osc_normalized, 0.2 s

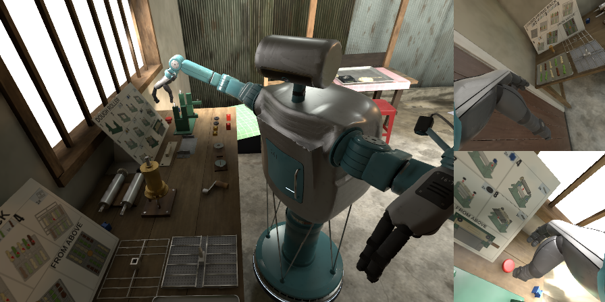R 365 -760 145, 0 1 -100, 81 -58 0, 66, tips 15 6 125, 21 87 126, 3 87 126. L 327 440 306, 0 0 -100, -100 0 0, 96, tips 15 12 123, 21 -106 124, 4 -106 125. Base. Camera 631 523 642, -36 -74 -56, -88 47 -6

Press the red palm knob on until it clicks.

[-0.036, -0.056, -0.224, 0.001, 0.002, 0.060, -0.36, 0.000, 0.000, 0.000, 0.000, 0.000, 0.000, 0.000, 0.000, 0.000, 0.000, 0.000, 0.000, 0.000, 0.000, 0.000, -1.00, 0.000, 0.000, 0.000, 0.000, 0.000, 0.000, 0.000, 0.000, 0.000, 0.000, 0.000, 0.000]
